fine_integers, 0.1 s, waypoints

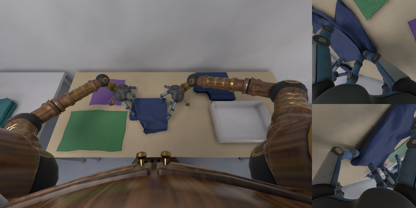R 565 -89 854, -7 58 -81, 6 82 57, 48, tips 0 -34 179, 146 0 157, 0 34 179, -146 0 158. L 587 152 849, -7 -58 -81, -5 81 -58, 0, tips 0 8 182, 116 0 177, 0 -11 183, -128 0 172. Base. Camera 101 -2 1706, 47 -1 -89, -3 -100 0
56473,-8897,85415,-517,-29099,-9215,4777,0,-3370,17890,14575,-2,15743,-22,3367,17874,-14600,-8,15762,58715,15216,84882,315,-29124,9303,0,0,826,18191,11562,6,17703,6,-1070,18310,-12815,2,17157,0,0,0

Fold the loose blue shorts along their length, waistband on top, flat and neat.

56026,-9632,87024,-521,-29099,-9217,5496,0,-3749,17892,14546,-3,15818,-22,3753,17878,-14593,-9,15772,58746,15256,84917,318,-29125,9297,0,0,-2834,15564,11632,6,17673,5,4012,14199,-12779,2,17180,57,1,0
